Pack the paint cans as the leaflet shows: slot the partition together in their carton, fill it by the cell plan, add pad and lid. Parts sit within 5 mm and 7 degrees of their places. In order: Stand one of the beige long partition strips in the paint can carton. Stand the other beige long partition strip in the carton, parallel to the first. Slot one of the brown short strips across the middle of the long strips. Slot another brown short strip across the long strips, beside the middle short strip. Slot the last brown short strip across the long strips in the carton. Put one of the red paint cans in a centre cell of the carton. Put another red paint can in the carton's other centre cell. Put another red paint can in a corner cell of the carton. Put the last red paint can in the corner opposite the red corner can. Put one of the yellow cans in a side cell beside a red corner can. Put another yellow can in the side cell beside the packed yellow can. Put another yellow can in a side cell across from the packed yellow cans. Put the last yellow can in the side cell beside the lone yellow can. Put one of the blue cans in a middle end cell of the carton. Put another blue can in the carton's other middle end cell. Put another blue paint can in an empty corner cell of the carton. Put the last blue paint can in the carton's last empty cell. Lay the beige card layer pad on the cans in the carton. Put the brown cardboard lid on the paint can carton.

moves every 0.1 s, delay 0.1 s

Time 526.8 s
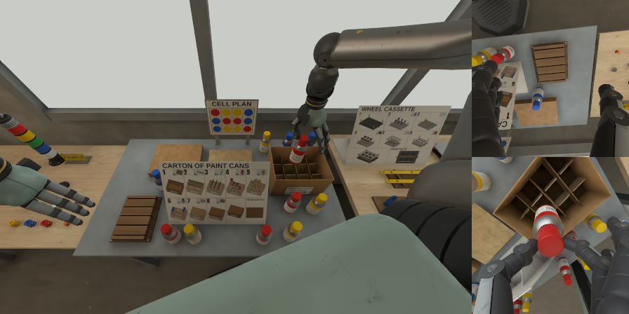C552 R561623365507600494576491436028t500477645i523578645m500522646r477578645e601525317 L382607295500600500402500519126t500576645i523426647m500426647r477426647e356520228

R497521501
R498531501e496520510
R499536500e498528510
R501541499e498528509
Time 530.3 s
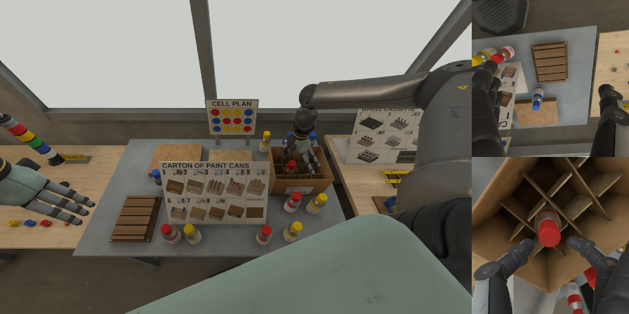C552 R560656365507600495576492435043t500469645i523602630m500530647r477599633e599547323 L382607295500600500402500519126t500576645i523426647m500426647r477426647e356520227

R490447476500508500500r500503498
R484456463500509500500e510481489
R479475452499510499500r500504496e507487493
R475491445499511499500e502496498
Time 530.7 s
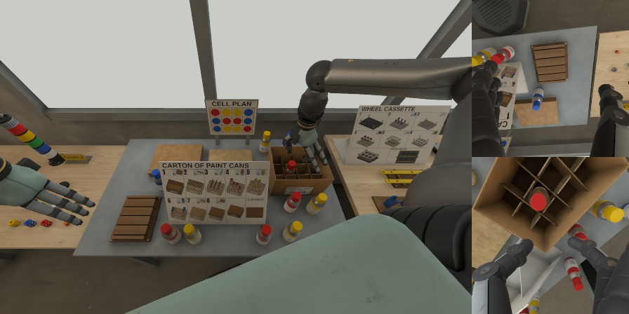C552 R555635354506600495567493426046t500468645i523602629m500531647r477600631e606540318 L382607295500600500402500519126t500576645i523426647m500426647r477426647e356520228

R468502444499512500500r500502498e494499505
R461506450499512501500
R455508455499512500500
R449509461499513500500
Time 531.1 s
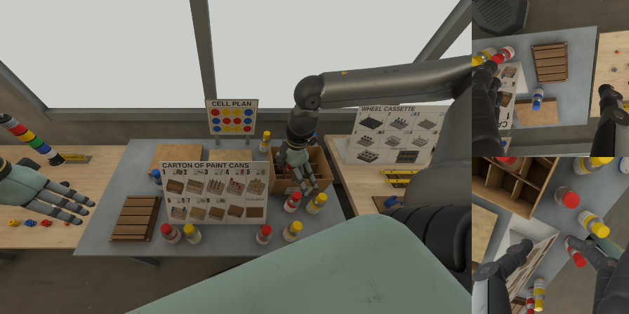C552 R540636332505600494553492416046t500467645i523602629m500531647r477602629e603538319 L382606295500600500402500519126t500576645i523426647m500426647r477426647e356520228

R446509467499513501500e449500530
R443508471499513501500e443502529
R442508475499513501500e439504525
R441508477499514501500e436507520
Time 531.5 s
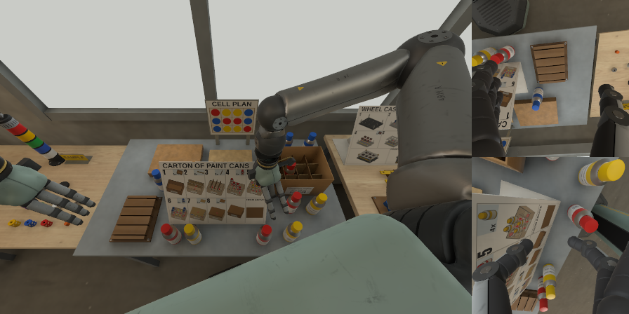C552 R516640319504600492536491407046t500467645i523602629m500531647r477602629e583539332 L382607295500600500402500519126t500576645i523426647m500426647r477426647e356520228

R442508480500514501500e436508514
R441507483500513501500
R440508483500513501500
R441508483500513501500
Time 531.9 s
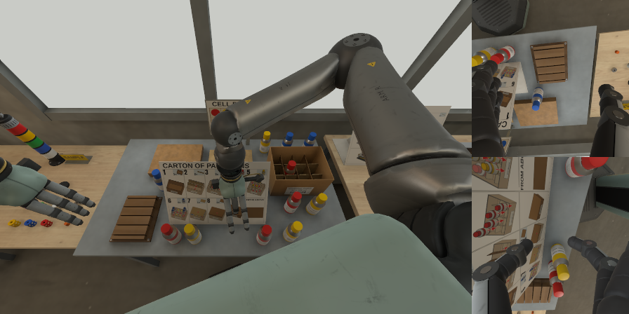C552 R490644312502600492517491402046t500467645i523602629m500531647r477602629e555542340 L382607295500600500402500519126t500576645i523426647m500426647r477426647e357520228

R441507483500512501500
R441507483500511501500
R442508483500511501500e444509485
R442508483500510501500e446510482
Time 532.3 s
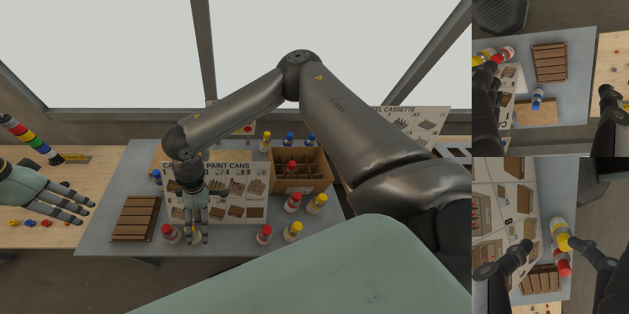C552 R463648305501600491499491400046t500467645i523602629m500531647r477602629e529548338 L382607295500600500402500519126t500576645i523426647m500426647r477426647e357520228

R442507484500509501500e448512479
R445507485500508501500e451510476
R456506487500506501500e460508478
R469503491500504501500
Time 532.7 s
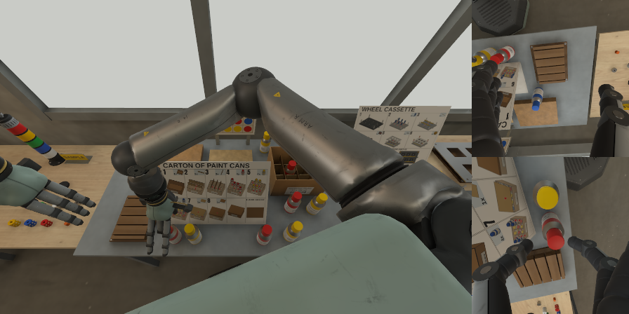C552 R439651299499600491486491401046t500467645i523602629m500531647r477602629e506552329 L382607295500600500402500519126t500576645i523426647m500426647r477426647e357520228

R485501495500502501500
hold
R502499500
hold
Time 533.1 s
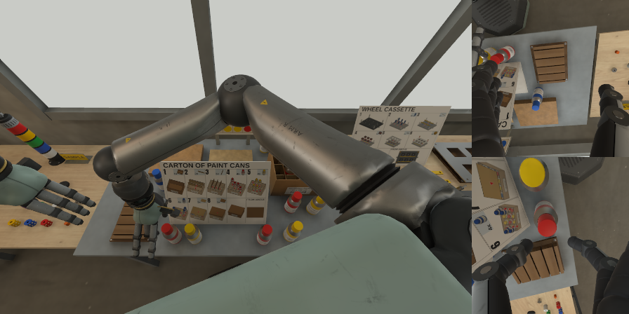C552 R432652298499600491483491402046t500467645i523602629m500531647r477602629e499553325 L383607295500600500402500519126t500576645i523426647m500426647r477426647e357520228

R501501499t500501500m500499500
R502509499t500504499m500495499r500499501
R502518500t500501500m500499500r500501500
R502522501
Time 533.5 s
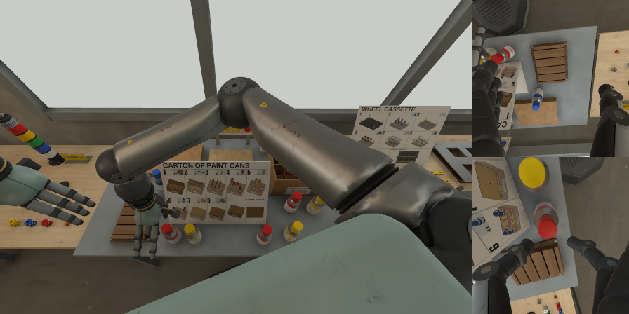C552 R432655297498600491483491402042t500469645i523602629m500529646r477602629e499554324 L382607295500600500402500519126t500576645i523426647m500426647r477426647e357520228

R503522500
R503519499
R502515499
R501509499
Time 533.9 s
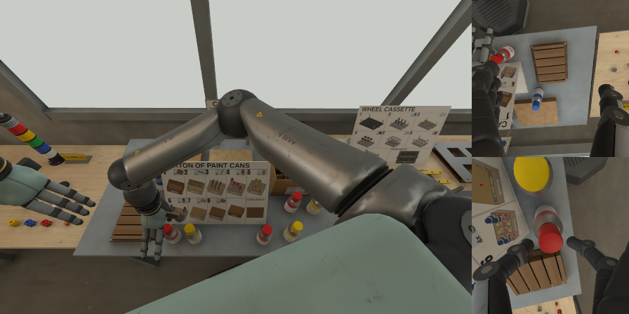C552 R433664298499600491483491402043t500469645i523602629m500529647r477602630e498560323 L382607295500600500402500519126t500576645i523426647m500426647r477426647e357520228

hold
hold
Rt500502500m500498500r500501499
Rt500505500m500495500
Rt500509500m500491500
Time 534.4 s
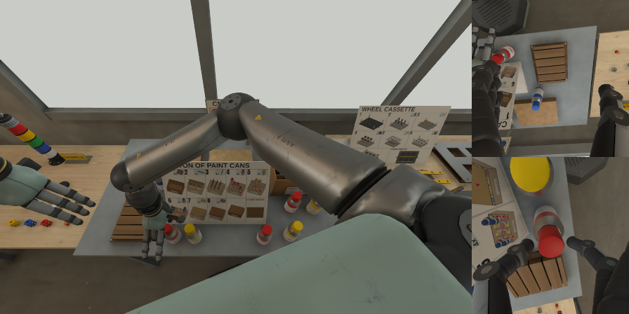C552 R433666298498600491483491402042t500469645i523602629m500529647r477601630e498562323 L382607295500600500402500519126t500576645i523426647m500426647r477426647e357520228

Rt500511500m500489500
Rt500503499m500496499r500501499
R501499500t500505498i500498502m500491497r500499501
Rt500509496i500495504m500484493r500496503
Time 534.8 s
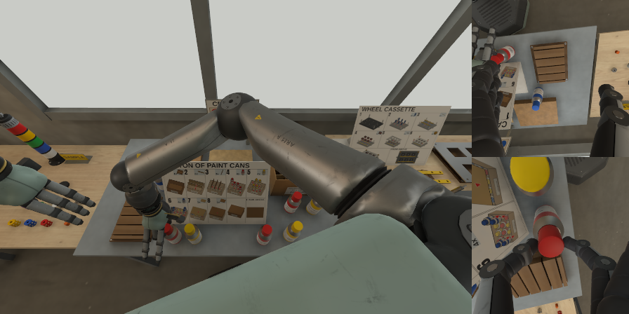C552 R433665298498600491483491402030t500475645i523602629m500523647r477601631e498562323 L382607295500600500402500519126t500576645i523426647m500426647r477426647e357520228

Rt500511496i500492507m500482493r500493505
Rt500513496m500481494r500493506
Ri500494505m500482494r500493505
Ri500493505r500493504
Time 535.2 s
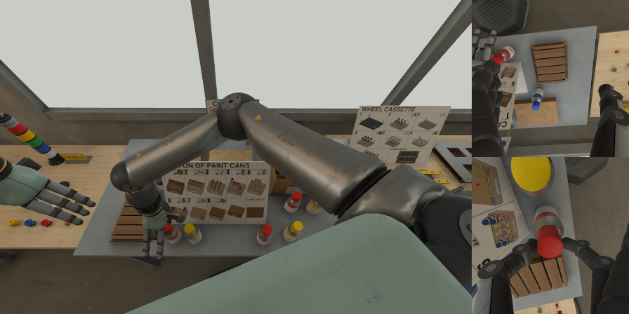C552 R433666298498600491483491402028t500476644i523595635m500521646r477594636e498562323 L383607295500600500402500519126t500576645i523426647m500426647r477426647e357520228

Rr500493504
Rr500493504
Ri500497502r500493504
Ri500497502r500493504
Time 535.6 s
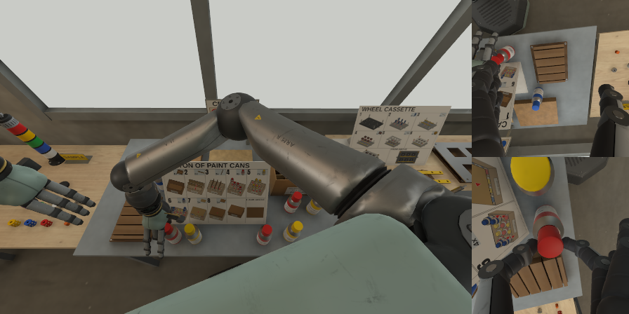C552 R433666298498600491483491402028t500476644i523590640m500521646r477586641e498562323 L383607295500600500402500519126t500576645i523426647m500426647r477426647e357520228

R502499499
R503498500r500496502
hold
hold
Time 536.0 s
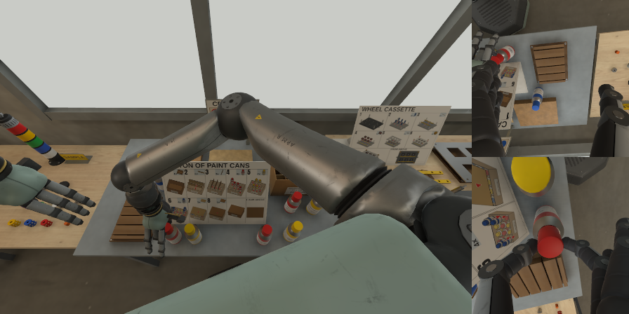C552 R433665298498600491483491402028t500476644i523587641m500521646r477580644e498562323 L383607295500600500402500519126t500576645i523426647m500426647r477426647e357520228

hold
R501484499500501500500
R502467499500502500500
R504450501500504500500e505470508
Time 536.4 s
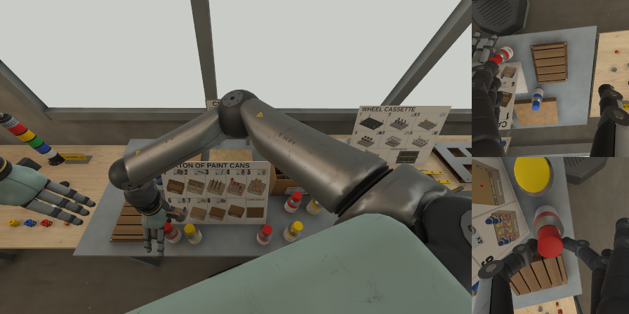C552 R433661298498600491482491402028t500476644i523587641m500521646r477579645e499561323 L383607295500600500402500519126t500576645i523426647m500426647r477426647e357520228

R506440503500505500500e508453507
R510436505500506500500e510447504
R514436507500507500500e517445504
R520439511500507499500e523450504
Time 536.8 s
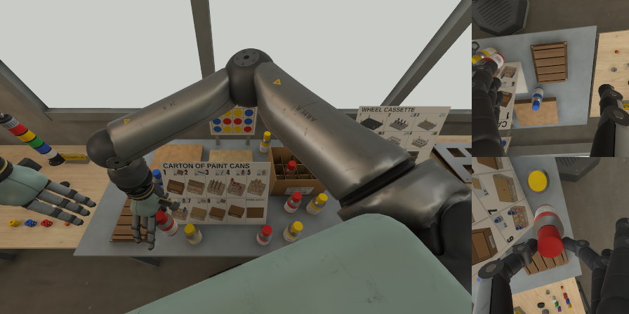C552 R436636300497600492474491404028t500476644i523587641m500521646r477579645e503543327 L383607295500600500402500519126t500576645i523426647m500426647r477426647e357520228

R526442516500508499500e531452504
R534450521500509500500e540460507
R541458526500509500500e547463506
R546467531499508500500e551470505
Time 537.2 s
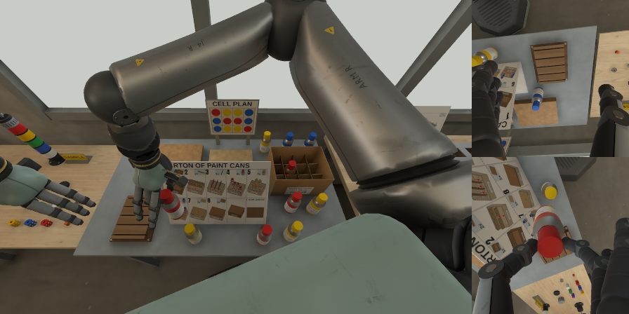C552 R448614307496600493463492408028t500476644i523587641m500521646r477579645e517522329 L383607295500600500402500519126t500576645i523426647m500426647r477426647e357520228

R549473534499509499500e554480505
R548477537500509499500e552489504
R545477540500509500500e548485498
R542477543500509500500e543481492
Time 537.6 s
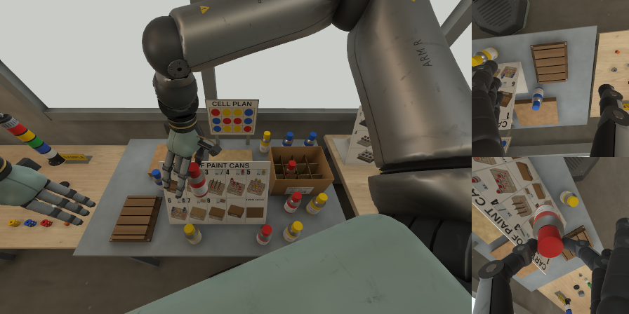C552 R468602322495600492451491413028t500476644i523587641m500521646r477579645e541512331 L382607295500600500402500519126t500576645i523426647m500426647r477426647e357520228

R540477545500509499500e536485491
R536478547500508499500e526488491
R533477551500508499500e518484488
R531478553501508500500e510486490
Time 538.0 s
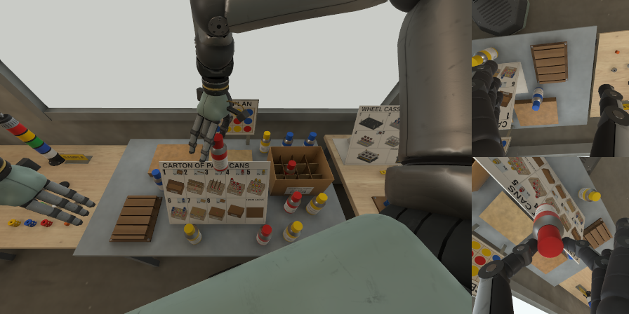C552 R484593343495600492440491421028t500476644i523587641m500521646r477579645e558506327 L382607295500600500402500519126t500576645i523426647m500426647r477426647e356520228

R529482552501507500500e504494496
R526496547501506500500e498503503
R522511539500505499500e496509506
R514522524500504499500e496513509
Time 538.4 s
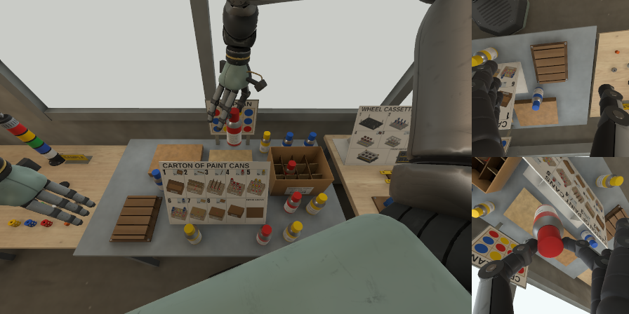C552 R496588364494600493432491427028t500476644i523587641m500521646r477579645e562503325 L382607295500600500402500519126t500576645i523426647m500426647r477426647e356520228

R507525511e498514509
R502516501501501500500e499509505
R501505498
hold
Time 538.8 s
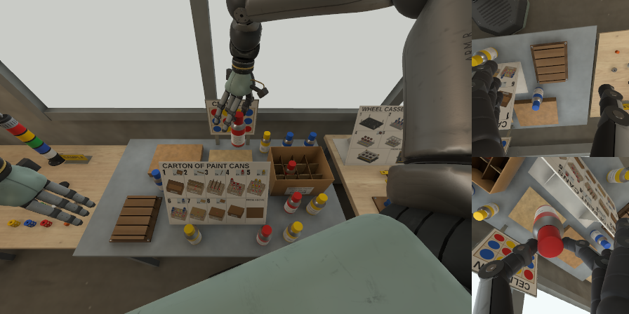C552 R499597369494600493430491429028t500476644i523587641m500522646r477579645e561508327 L382607295500600500402500519126t500576645i523426647m500426647r477426647e357520227

hold
hold
hold
hold
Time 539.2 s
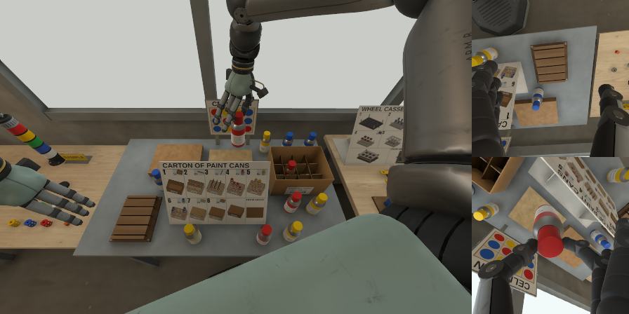C552 R499597369494600494430491429028t500476644i523587641m500522646r477579645e562508328 L382607295500600500402500519126t500576645i523426647m500426647r477426647e357520228

R501500499
hold
hold
hold
B499497498
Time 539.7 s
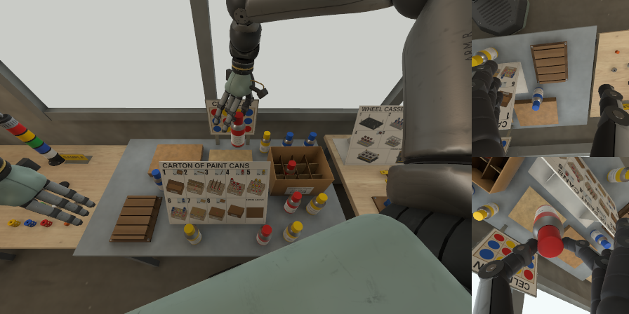C552 R499597369494600494430491429028t500476644i523587641m500522646r477579645e561508328 L382607295500600500402500519126t500576645i523426647m500426647r477426647e357520227

B497487493
B493473486
B489460480
R511499500 B486450474
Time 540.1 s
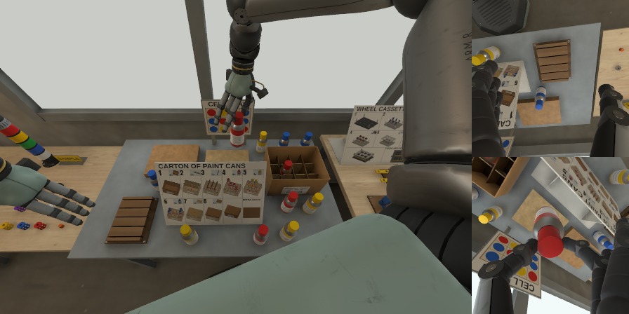C552 R500597369495600494430492429028t500476644i523587641m500522646r477579645e565508328 L383608295501600500402501519126t500576645i523426647m500426647r477426647e360520228

B485444471
B484441469
B484443471
B486449473
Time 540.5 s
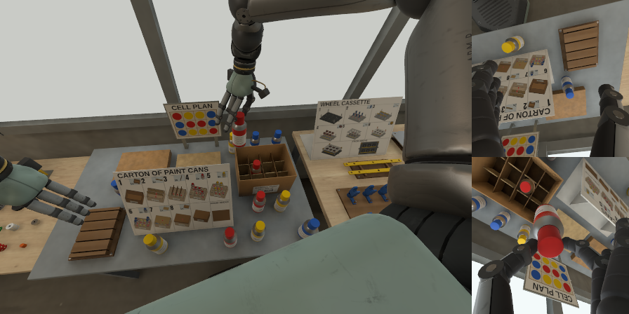C552 R499597369494600493430491429028t500476644i523587641m500522646r477579645e561508327 L382606295500600500402500520126t500576645i523426647m500426647r477426647e356520227

B489458477
B492469483
B495481490
hold
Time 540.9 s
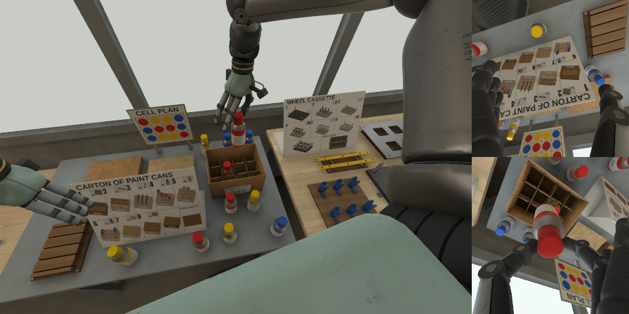C552 R498597369494600494430491429028t500476644i523587641m500522646r477579645e559508327 L381606295500600499402500519126t500576645i523426647m500426647r477426647e355520227

hold
hold
hold
hold
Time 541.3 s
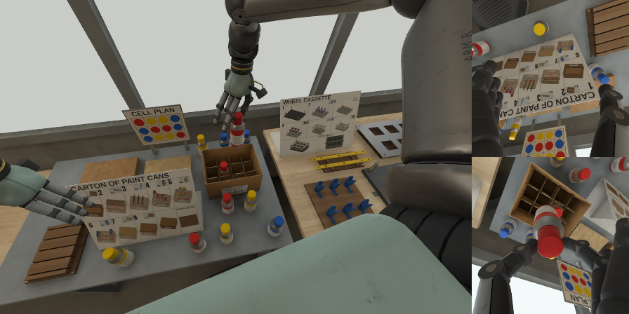C552 R498597369494600494430491429028t500476644i523587641m500522646r477579645e562508328 L382607295500600500402501519126t500576645i523426647m500426647r477426647e357520227

hold
hold
L501499499
hold
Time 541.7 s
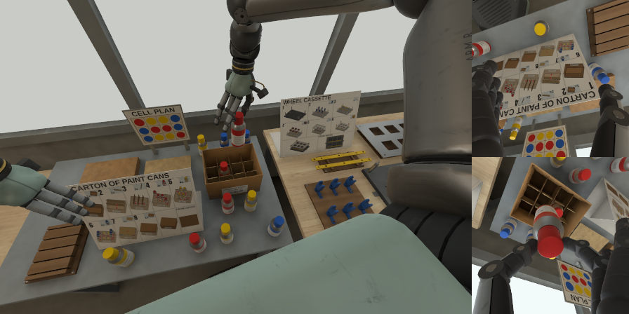C552 R499597369494600494430491429028t500476644i523587641m500522646r477579645e561508327 L382606295500600500402500519126t500576645i523426647m500426647r477426647e356520227

hold
R500513499
R501529499
R502543499
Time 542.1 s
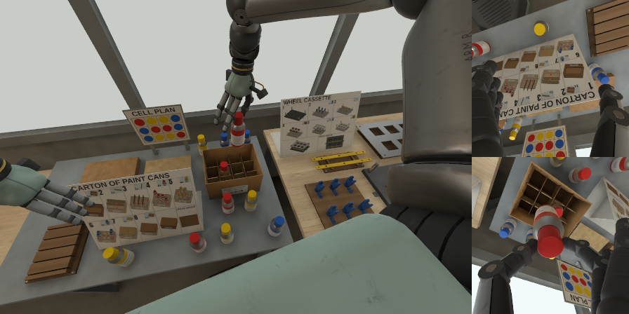C552 R499599369494600494430491429028t500476644i523587641m500522646r477579645e562509328 L382607295500600500402500519126t500576645i523426647m500426647r477426647e357520228

R501549500
R501545499
R501532499e499526510
R501516498
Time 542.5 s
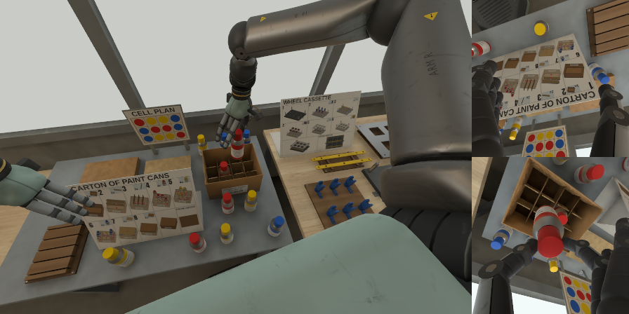C552 R498619369494600493430491429028t500476644i523587641m500522646r477579645e561520333 L382607295500600500402500519126t500576645i523426647m500426647r477426647e356520227

hold
hold
hold
hold
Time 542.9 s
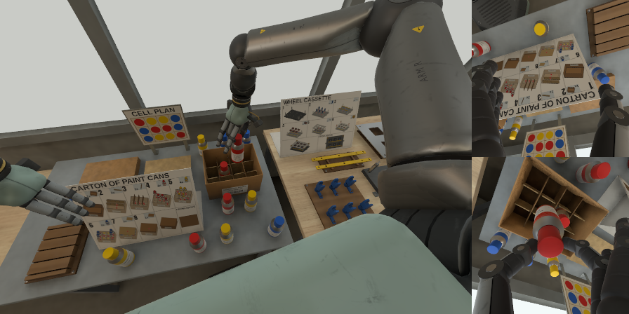C552 R498623369494600494430491429028t500476644i523587641m500522646r477579645e562524335 L382607295500600500402500519126t500576645i523426647m500426647r477426647e356520227

hold
R502510501
R502521502
R502531501
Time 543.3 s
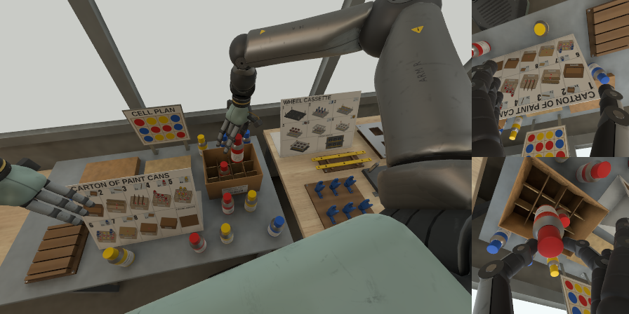C552 R498625369494600494430491429028t500476644i523587641m500522646r477579645e561525335 L382607295500600500402500519126t500576645i523426647m500426647r477426647e357520228

R502536500
R502540499
R501539500
R501540498501500501500e495530505
